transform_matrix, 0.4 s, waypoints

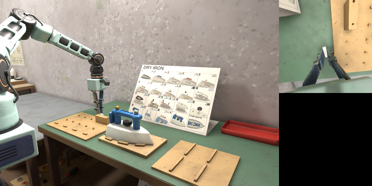R 551 188 866, 0 0 -100, -98 -19 0, 13. Base. Camera -101 -629 1204, 75 62 -23, 63 -78 -2
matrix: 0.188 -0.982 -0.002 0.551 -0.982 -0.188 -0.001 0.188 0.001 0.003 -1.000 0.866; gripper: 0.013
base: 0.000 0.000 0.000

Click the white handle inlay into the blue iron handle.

matrix: 0.188 -0.982 -0.002 0.546 -0.982 -0.188 0.000 0.177 0.000 0.002 -1.000 0.908; gripper: 0.000
